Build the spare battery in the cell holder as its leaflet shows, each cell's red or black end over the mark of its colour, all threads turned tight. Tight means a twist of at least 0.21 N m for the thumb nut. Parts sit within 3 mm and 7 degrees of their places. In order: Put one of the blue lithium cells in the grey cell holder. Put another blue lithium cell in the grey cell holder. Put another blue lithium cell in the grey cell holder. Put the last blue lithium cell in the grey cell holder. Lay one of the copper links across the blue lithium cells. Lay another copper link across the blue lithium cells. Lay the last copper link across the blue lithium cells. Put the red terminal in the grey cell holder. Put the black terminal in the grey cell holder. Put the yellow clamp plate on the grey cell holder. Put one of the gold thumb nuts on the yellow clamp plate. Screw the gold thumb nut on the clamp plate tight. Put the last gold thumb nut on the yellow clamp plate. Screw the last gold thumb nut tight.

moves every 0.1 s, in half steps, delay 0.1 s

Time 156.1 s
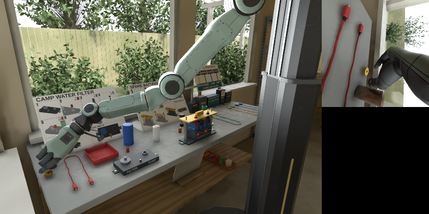C517 R390609418430571507490500401025t519525649i520587650m508553590r486548580e511537448

R502518500
R502534500500500502500
R500536500
R500532500
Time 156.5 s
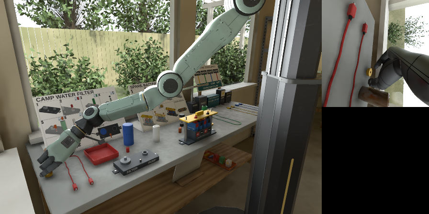C517 R390615418429570507490500401025t519525649i520587650m508553590r486548580e508534447

R500518500
hold
hold
Rt500504500i500498500
Rt500507500i500494500
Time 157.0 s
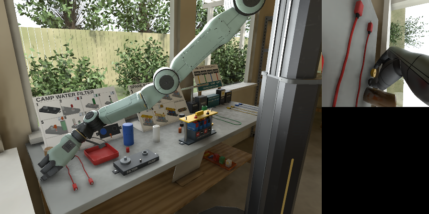C517 R390617418429570507490500401025t519525649i520587650m508553590r486548580e505532447

Rt500507500
Rt500506500i500494500
Rt500505500i500494500
Rt500505500i501494500
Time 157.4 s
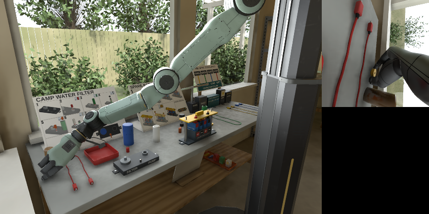C517 R390617417429570507490500401015t519533649i520581650m508552590r486548580e505532447

Rt501503499i501496499
Rt501509497i502490497m500500498r500500498
Rt501516495i502484495m500500496r500500496
Rt502519494i503481494
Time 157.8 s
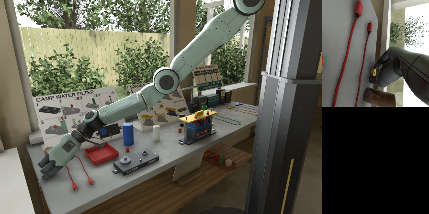C517 R390617417429570507490500401012t520535649i521578650m508553588r486548578e505532447

R500498500m500500496r500500496
R500484500t502518495m500500496r500500497
R500470500t502515496i502484496m500500496r500500497
R500466500t501509498i501491498m500500496r500501497
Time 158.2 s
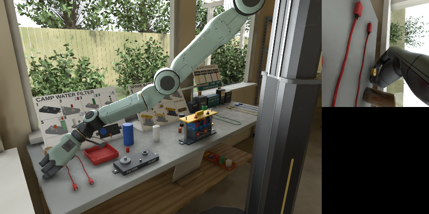C517 R390615417429570507490500401011t519535648i521578650m508553583r486548573e509535448

R500470500i501490498m500500496r500501497
R500482500t502512497i502487496m500500496r500501497
R500492500t502514496i502485496m500500497r500501497
Rt502516495i502484495m500501497r500501498
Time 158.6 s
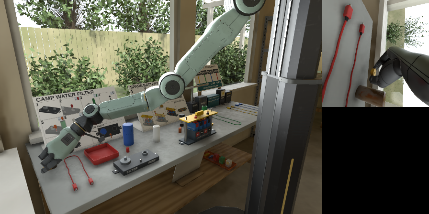C517 R391610418429571507490500401011t519535649i521577650m508553578r486550570e511538448

Rt502519495i502482495r500502498
Rt502520494i503480494
hold
hold
R498478500
